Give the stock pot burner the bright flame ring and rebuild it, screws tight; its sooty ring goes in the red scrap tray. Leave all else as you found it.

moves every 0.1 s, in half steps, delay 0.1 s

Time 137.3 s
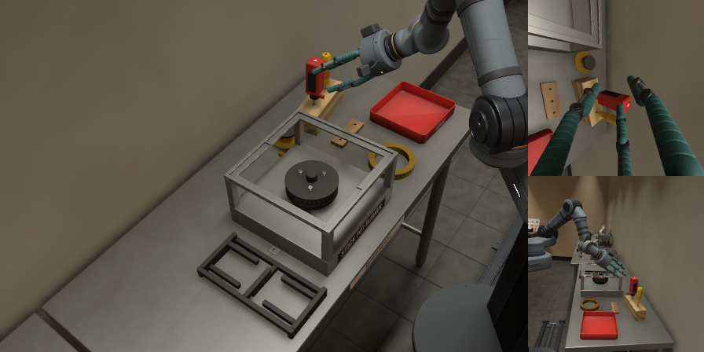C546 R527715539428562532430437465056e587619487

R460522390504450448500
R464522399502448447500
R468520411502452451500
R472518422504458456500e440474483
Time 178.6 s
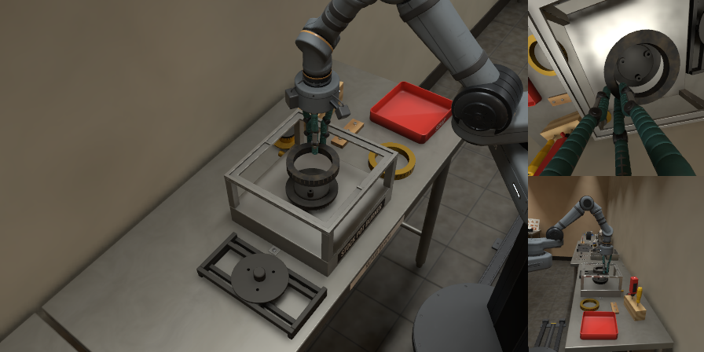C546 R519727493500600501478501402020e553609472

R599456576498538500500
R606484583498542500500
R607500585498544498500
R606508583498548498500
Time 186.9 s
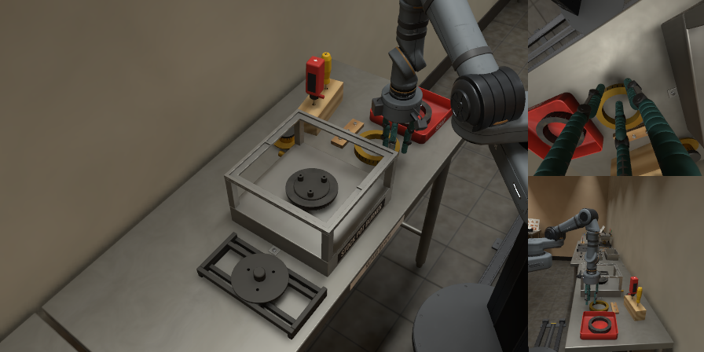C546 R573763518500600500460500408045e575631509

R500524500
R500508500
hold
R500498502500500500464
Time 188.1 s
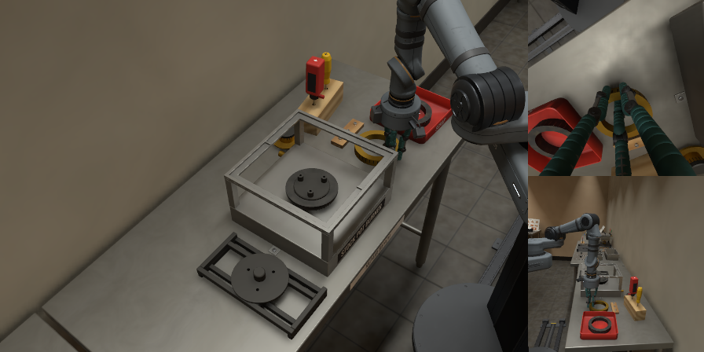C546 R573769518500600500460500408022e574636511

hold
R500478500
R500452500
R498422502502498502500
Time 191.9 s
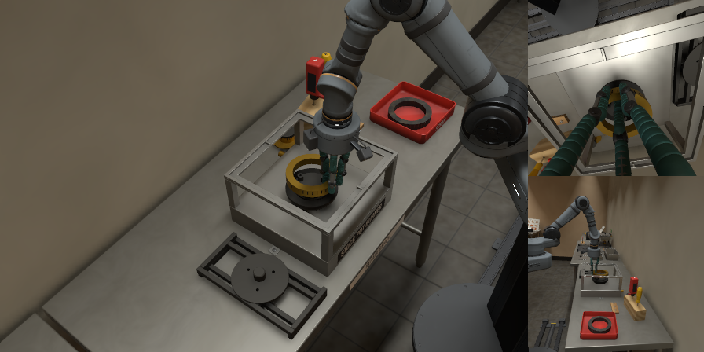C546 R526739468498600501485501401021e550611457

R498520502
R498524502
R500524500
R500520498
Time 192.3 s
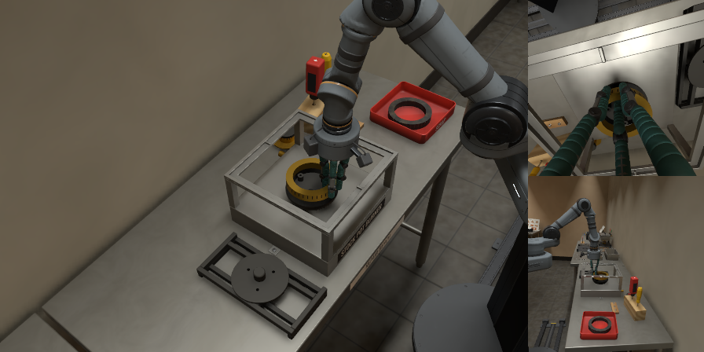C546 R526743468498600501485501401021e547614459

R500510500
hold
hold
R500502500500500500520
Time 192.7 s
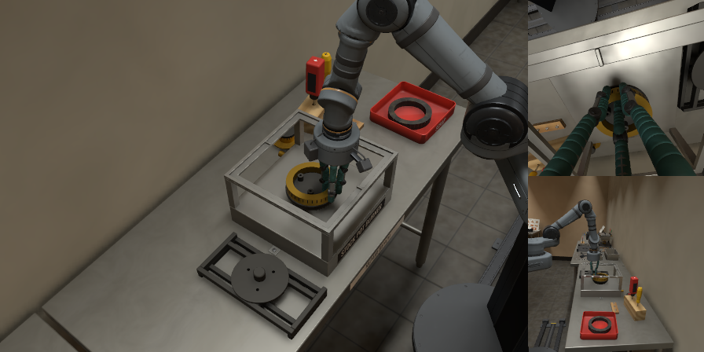C546 R526746468498600501485501401021e545616459

hold
hold
hold
R500502502
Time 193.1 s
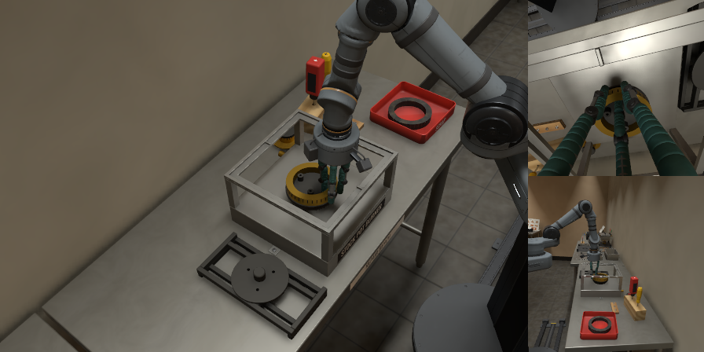C546 R526746468498600501485501401033e545616459

hold
R502488500
R502466500
R495438493500496500509
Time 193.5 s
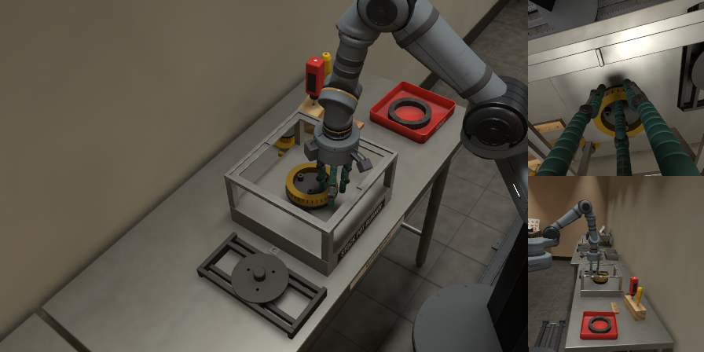C546 R526746468498600501485501401041e546616459

R484414483500488500500
R466412460500478498500
R440428434500468498500
R420452416500460498500
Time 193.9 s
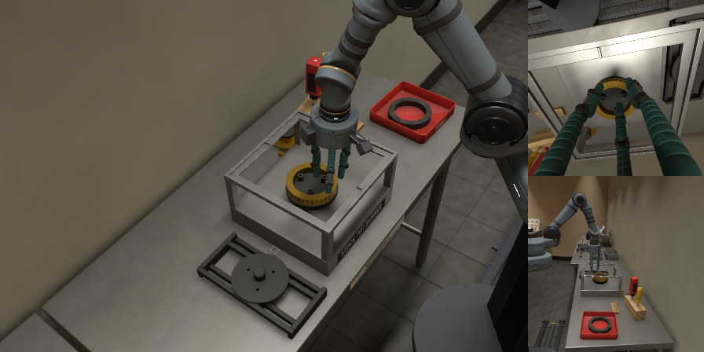C546 R523729464497600501493501400051e554606452

R410472406500454498500
R409486402500450498500
R409494402500446500500
R412508405500446500500
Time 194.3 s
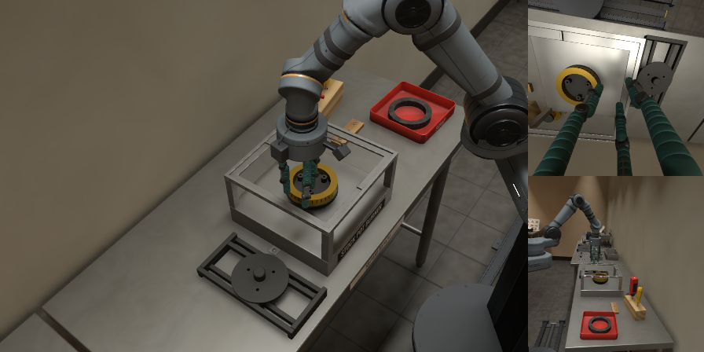C546 R505722446499600501526501403050e549608441

R415530409500448500500
R423560421498450502500
R439590441498454502500
R460604461498462502500
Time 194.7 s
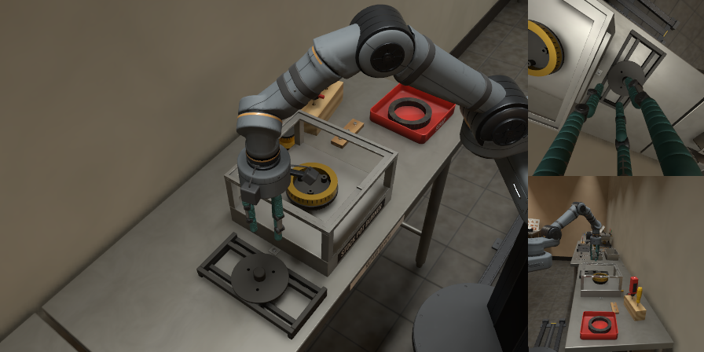C546 R487728427500600501560501420050e536622431

R478602482498470502500
R491582496498480502500
R496554501498488502500
R498530500
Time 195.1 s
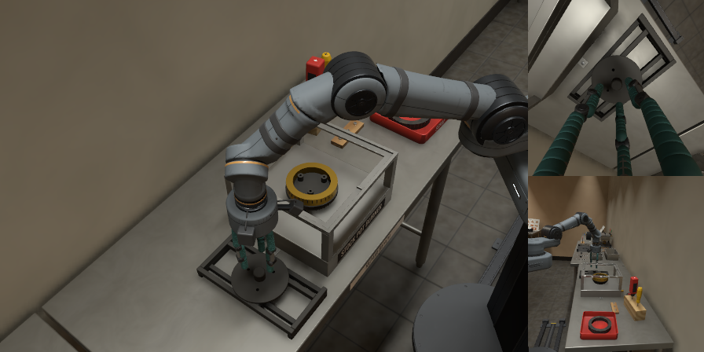C546 R482748422500600501577500436050e528638428

R500516500
R500508502
hold
hold
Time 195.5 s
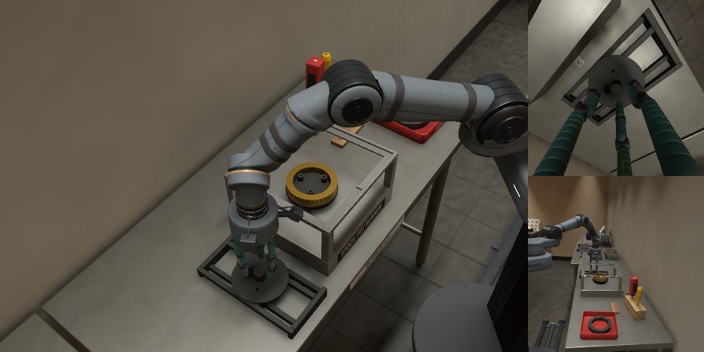C546 R481753421499600500578501438050e527641428

R500500500
hold
hold
R500516498
R498530498
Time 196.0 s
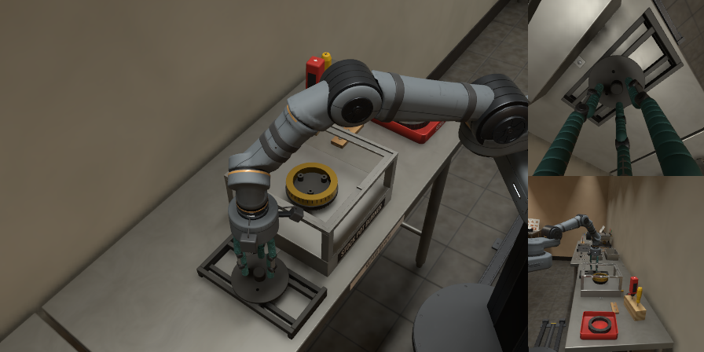C546 R481753422499600500578501438050e527641428

R498536498
R498532498
R500520500
hold
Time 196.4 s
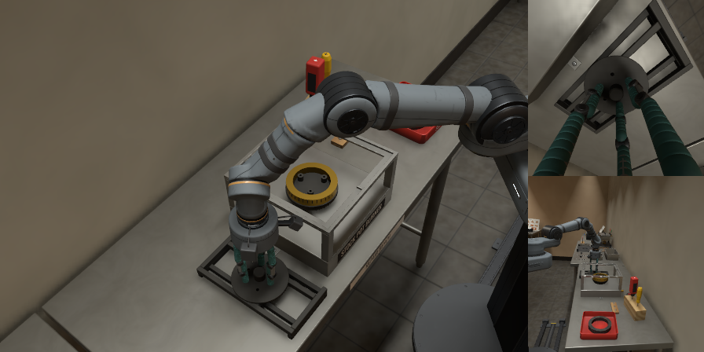C546 R481760421500600500578501438050e525647428

R500500500498498500500
R500500500500498500464
R498500500500500500500
hold
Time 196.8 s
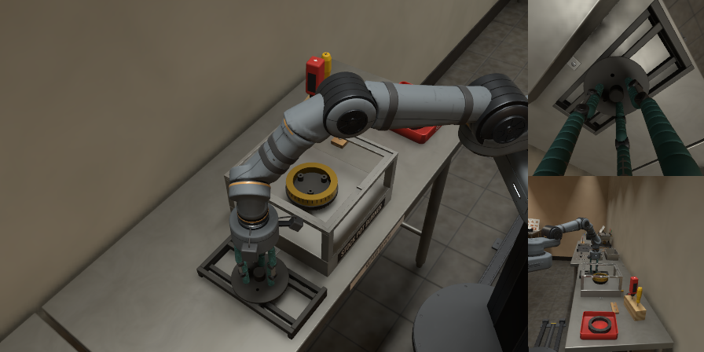C546 R481761421500600500579500438048e525647428

R500500500
hold
hold
hold
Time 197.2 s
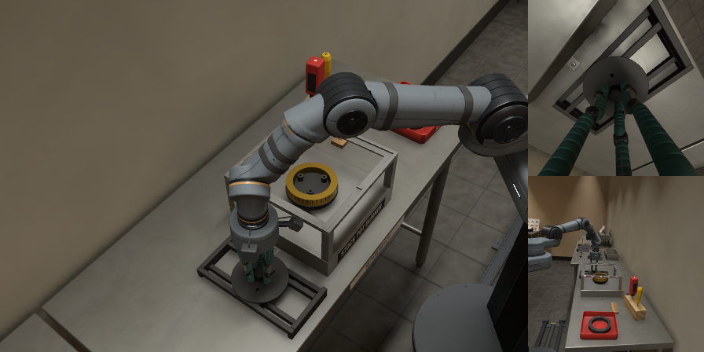C546 R481761421500600500578500438027e525647428

hold
hold
hold
R500478500
R500450500
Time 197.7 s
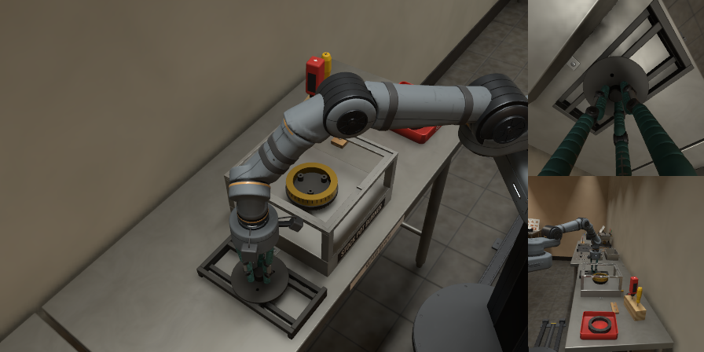C546 R481761421500600500578500438027e525647428

R498412500
R502382502
R505368503
R508368511
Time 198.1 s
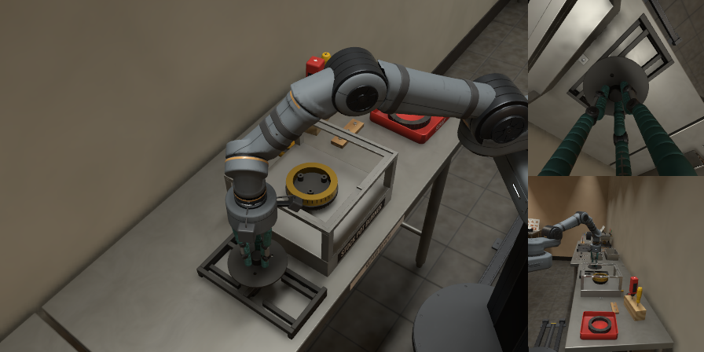C546 R481741421499600500578500438027e529636429

R520378531
R533392553
R549424580
R559456600e547444552
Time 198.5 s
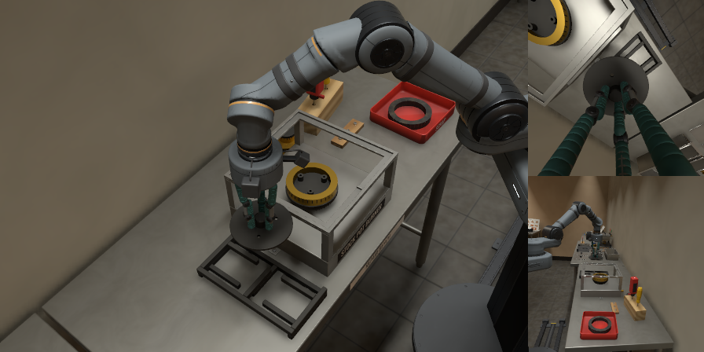C546 R486718429499600500579501438027e538619434

R565486611
R567504611502500498500
R567516611
R565524610
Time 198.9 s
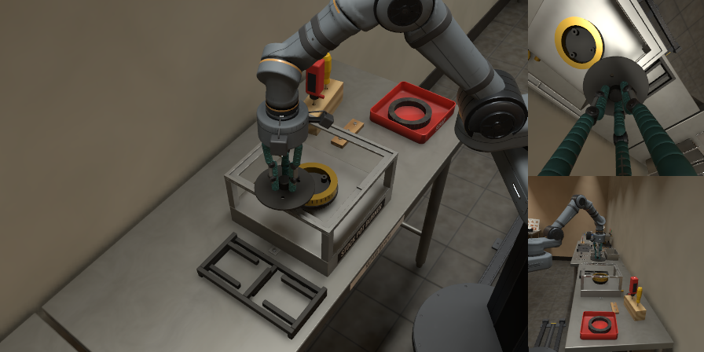C546 R500716452499600500579501438027e548608446

R562538606
R556552595
R542564567
R527568542
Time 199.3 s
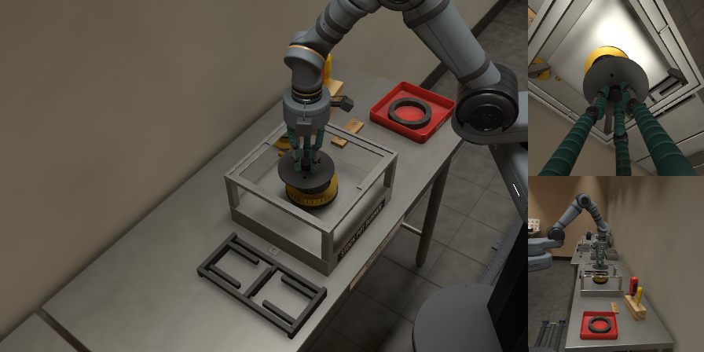C546 R512726474499600499579500438027e550607460

R512552518
R503530505
R500512500
R502504498
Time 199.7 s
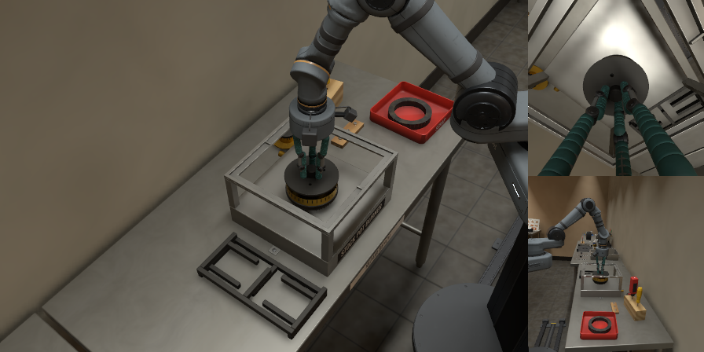C546 R514737477500600500578500438027e545613466

hold
hold
R500496500
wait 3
R502502498500500502500
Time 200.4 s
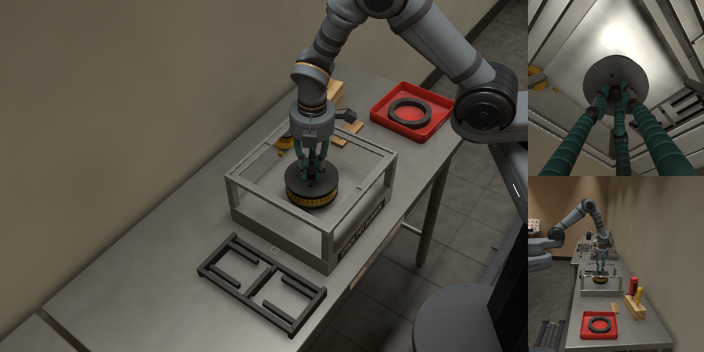C546 R514738477500600500579500438027e544614466

R502508498
R502510500
R500508500
R500504500
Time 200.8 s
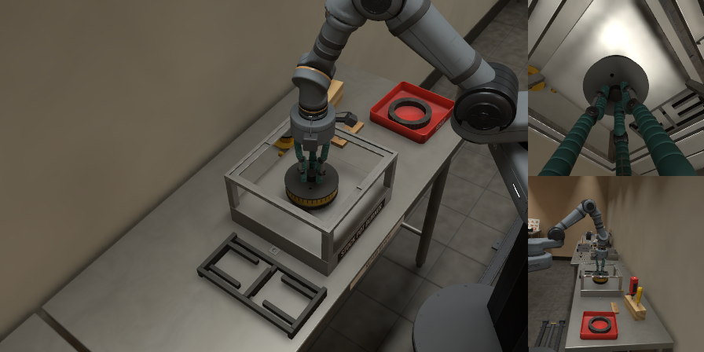C546 R514740477499600500579501438027e543615466

hold
R502498500
hold
R502502500500500502519
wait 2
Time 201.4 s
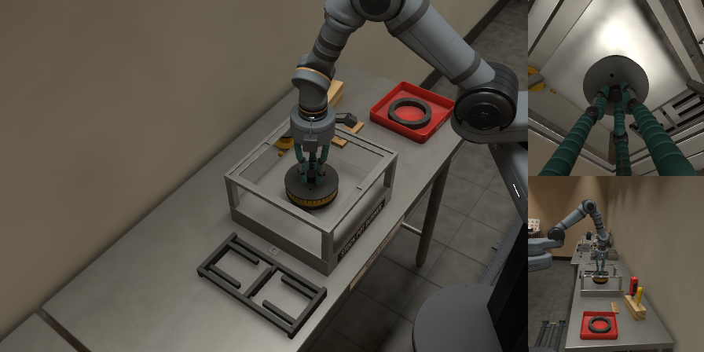C546 R514741477499600500578501438027e543615467

hold
hold
hold
R502498500
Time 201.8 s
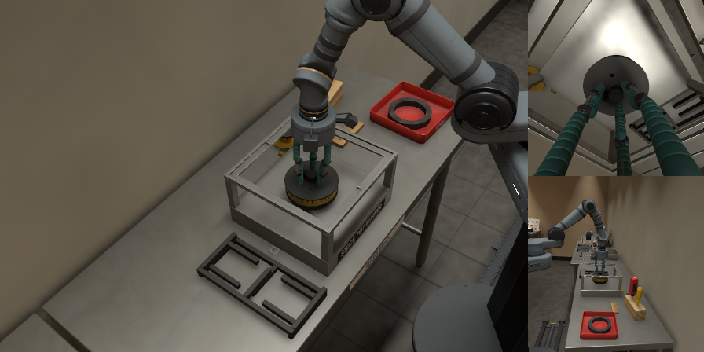C546 R514741477498600500578501438045e543615467

R500476500
R501448504500502500476
R510422518500510500500
R522410540500518498500
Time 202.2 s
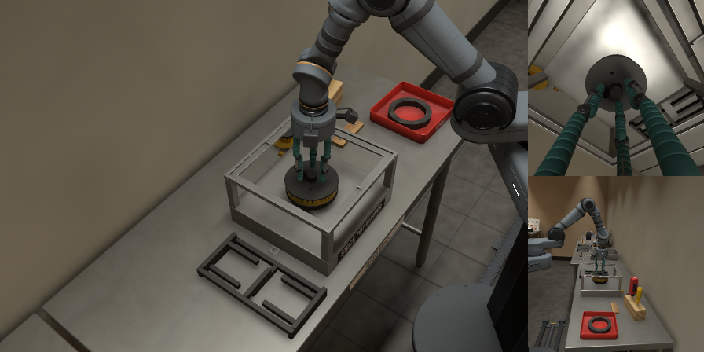C546 R514735477498600500578501438046e546612466

R536428577500528498500
R548458609500538498500
R557490623498544498500
R559508625498546500500
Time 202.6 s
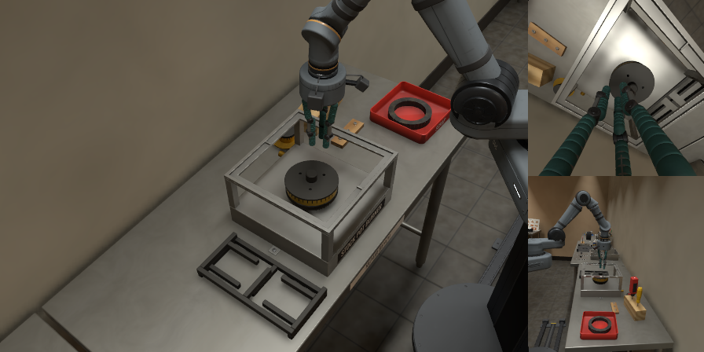C546 R522721492499600500564501424022e558604472

R559520625500550500500
R557528621502552498500
R549548615502552498500
R539570606500550500500
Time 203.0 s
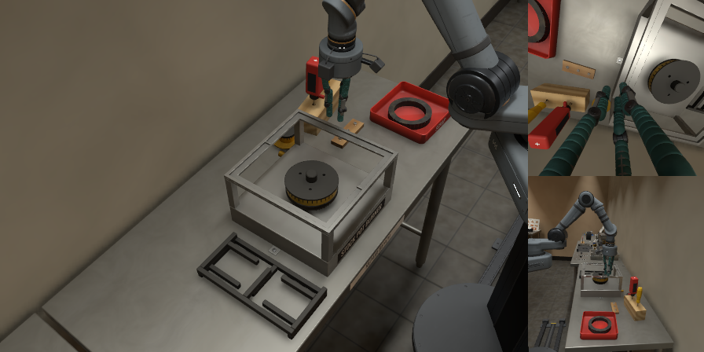C546 R534724518499600500533500406022e563607490

R525594587500546500500
R513612565502540500500
R500616539504532499500
R492604520502526502500
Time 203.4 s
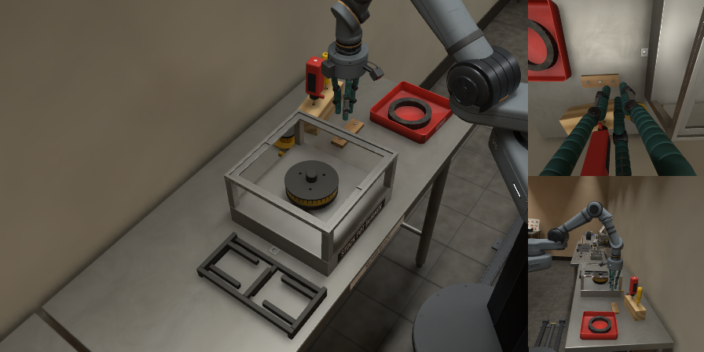C546 R540743537500600499499499400022e560621510

R489574508502516502500
R493546505502506502500
R494522501502502502500
R496512499
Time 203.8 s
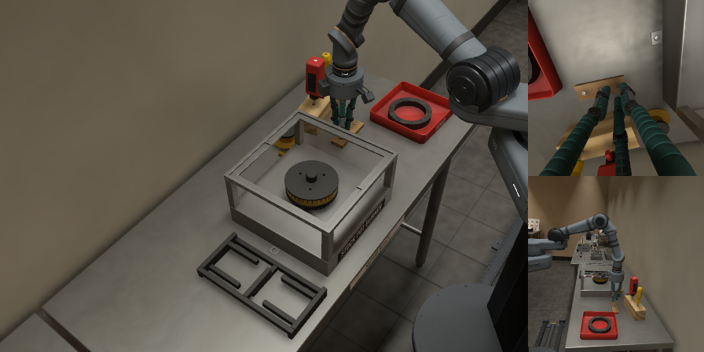C546 R539760540500600499486499401022e556635516

hold
hold
hold
hold
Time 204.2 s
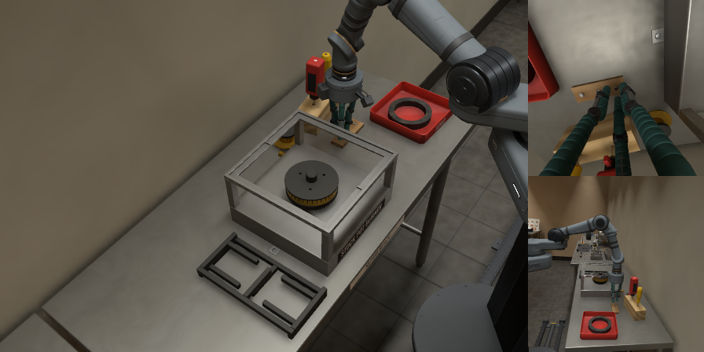C546 R539762540500600500485500401022e556636516

hold
R498510500
R498520500500500500495
R500524502
R500522500
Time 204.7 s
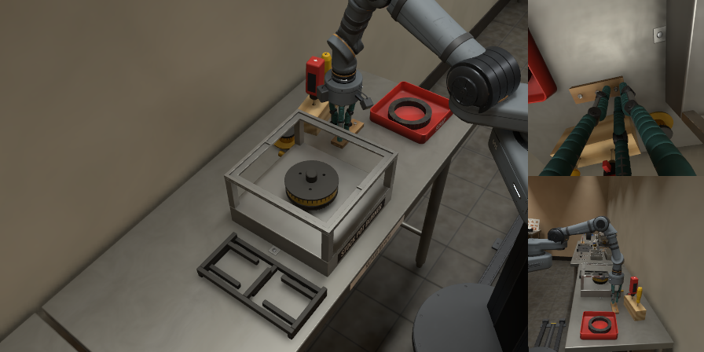C546 R539765540500600500485500401020e555638517

R500512500
hold
hold
R500500500500500500483
hold
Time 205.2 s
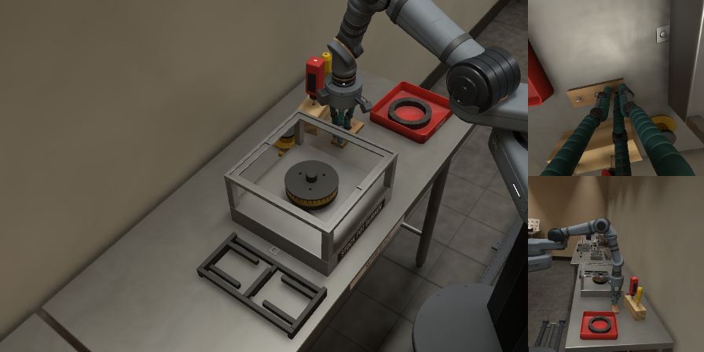C546 R539767540500600500485500401017e555640518

hold
hold
hold
hold
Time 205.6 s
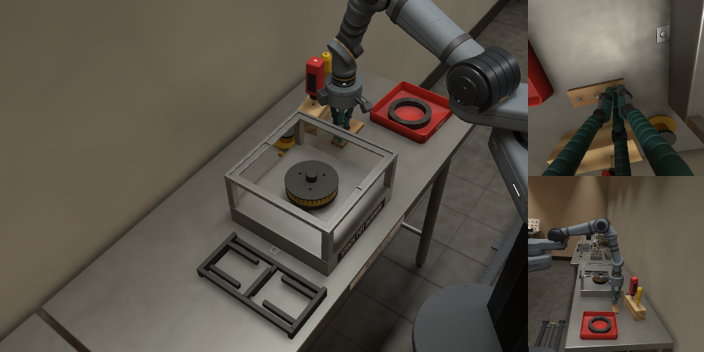C546 R539767540500600500485500401010e555640518

R500498500
R500492500
R500486500
R500480500
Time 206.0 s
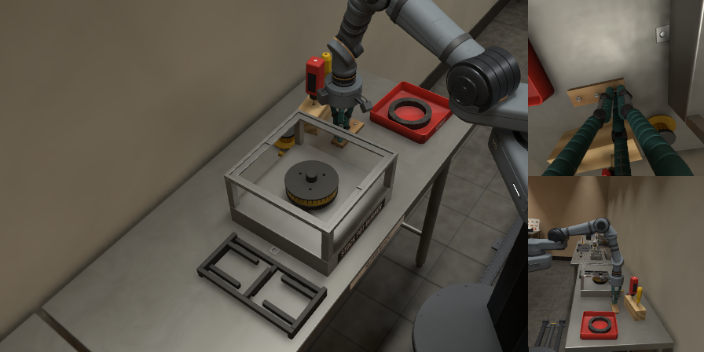C546 R539766540500600500485500401009e555640517

R500478500
R500486500
hold
R500500500
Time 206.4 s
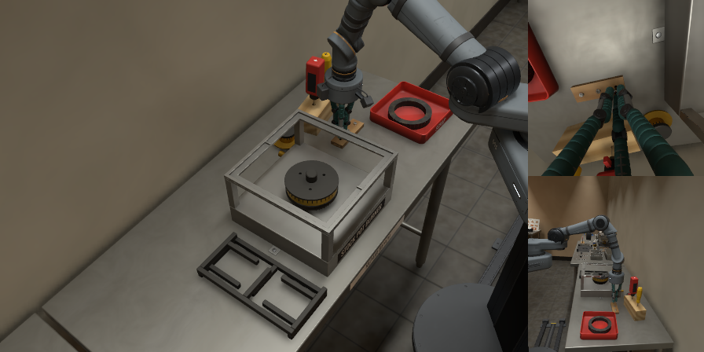C546 R539762540500600500485500401009e556637516

hold
R500496500
R502476500
R504452497
R509418492
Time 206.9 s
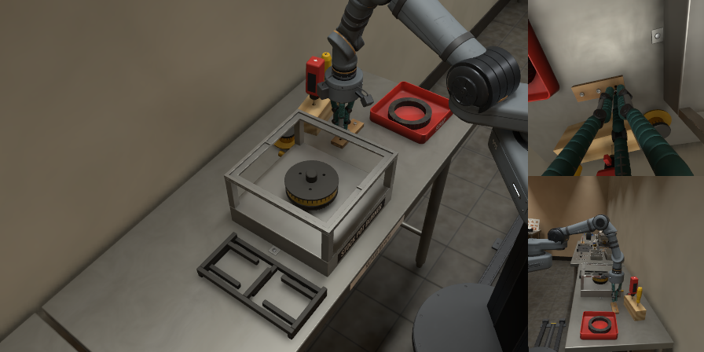C546 R539760540500600500485500401009e556635516

R513392485
R511378475
R504382460
R489398435
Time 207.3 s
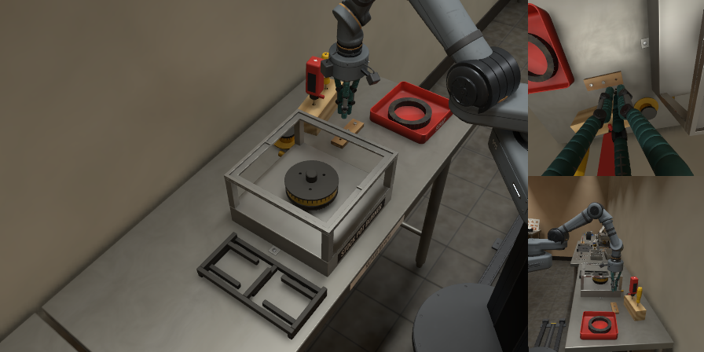C546 R541739537499600501485501401009e562618507

R474418411
R461446394
R452472383
R448494380e473494414
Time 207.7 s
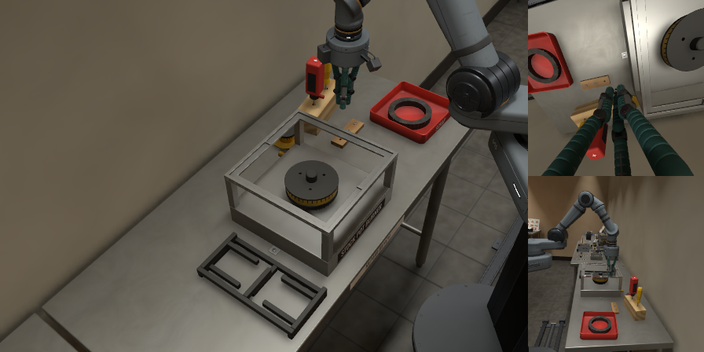C546 R536721520499600501485501401009e565605489

R446504380
R446508380
R446510380
R448520384
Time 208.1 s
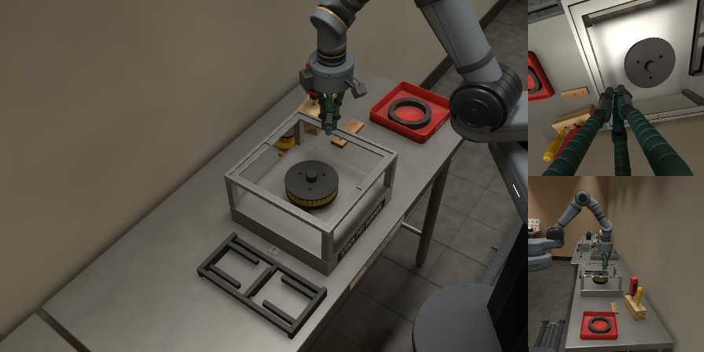C546 R525721495500600501485501401009e559605471

R450532390
R460548414
R472558442498498502500
R486552472
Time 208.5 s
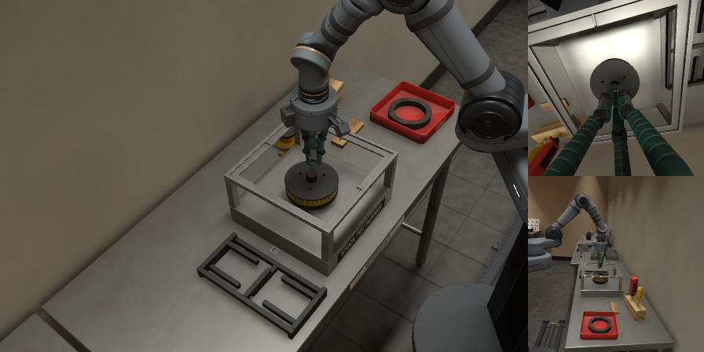C546 R515728472501600501485501401009e550609458

R496536493
R500518502
R500510502
hold
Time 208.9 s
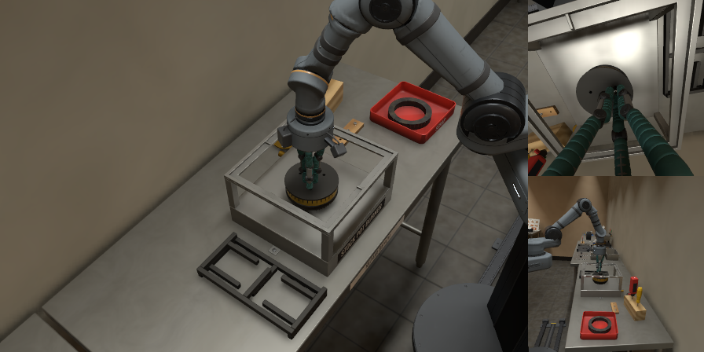C546 R513736469500600500486500401009e545614457

hold
hold
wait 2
R502502502
R505504503
